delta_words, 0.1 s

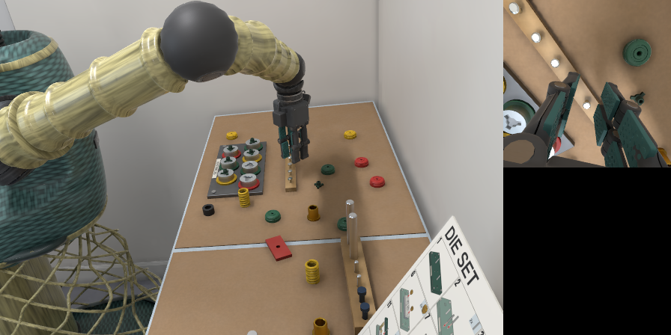R 37 604 1133, -1 100 0, 59 1 -81, 30. Base. Camera 676, -6 49 87, 99 13 0

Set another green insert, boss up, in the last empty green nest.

R right 29 down 6 near 28 ccw 8 B500500500
